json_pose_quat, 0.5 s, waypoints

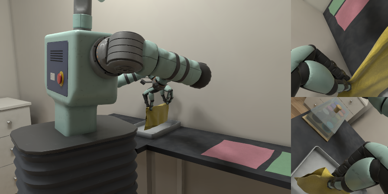R 394 136 140, 0 0 -100, -23 97 0, 0, tips 11 30 106, 15 39 104, 4 39 105. L 544 181 140, 14 3 -99, -38 93 -2, 0, tips 11 -31 106, 17 -40 105, 4 -40 106. Base. Camera -338 -905 429, 56 81 -18, 82 -57 -2
{"right": {"position": [0.394, 0.136, 0.140], "rotation": [0.000, 0.113, -0.994, 0.001], "gripper": 0.000, "thumb": [0.011, 0.030, 0.106], "index": [0.015, 0.039, 0.104], "middle": [0.004, 0.039, 0.105]}, "left": {"position": [0.544, 0.181, 0.140], "rotation": [0.071, -0.193, 0.979, 0.003], "gripper": 0.000, "thumb": [0.011, -0.031, 0.106], "index": [0.017, -0.040, 0.105], "middle": [0.004, -0.040, 0.106]}, "base": [0.000, 0.000, 0.000]}

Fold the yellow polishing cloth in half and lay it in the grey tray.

{"right": {"position": [0.405, 0.116, 0.115], "rotation": [0.001, 0.112, -0.994, 0.002], "thumb": [0.014, 0.050, 0.099], "index": [0.017, 0.029, 0.100], "middle": [0.004, 0.033, 0.102]}, "left": {"position": [0.555, 0.162, 0.115], "rotation": [0.073, -0.192, 0.979, 0.004], "thumb": [0.014, -0.050, 0.099], "index": [0.016, -0.030, 0.100], "middle": [0.004, -0.033, 0.102]}, "base": [0.000, 0.001, 0.000]}
